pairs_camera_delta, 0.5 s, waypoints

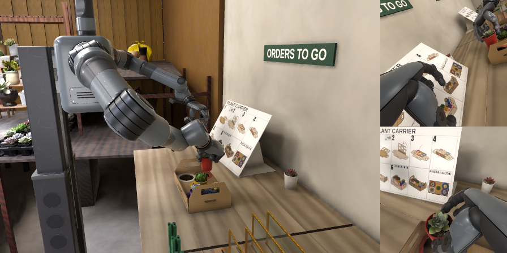R 69 127 1128, -22 65 73, 95 -4 32, 29, tips 16 15 123, 26 77 125, 6 45 64, -14 42 57. L 55 -6 1444, 20 98 2, -72 13 68, 39, tips 17 -9 116, 27 -84 117, 6 -43 74, -13 -40 67. Base. Camera 540, -1 -96 -26

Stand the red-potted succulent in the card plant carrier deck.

R: position x=-13 y=+5 z=+7 rotation rx=+0.1 ry=-3.1 rz=-0.4 grip=-15 thumb thumb_x=+3 thumb_y=+12 thumb_z=-1 index index_x=-1 index_y=-12 index_z=-2 middle middle_x=+0 middle_y=+0 middle_z=+0 ring ring_x=+0 ring_y=+0 ring_z=+0 | L: position x=+0 y=+0 z=+0 grip=-1 thumb thumb_x=+0 thumb_y=+0 thumb_z=+0 index index_x=+0 index_y=+0 index_z=+0 middle middle_x=+0 middle_y=+0 middle_z=+0 ring ring_x=+0 ring_y=+0 ring_z=+0 | base forward=+0 left=+0 turn_left=+0.0
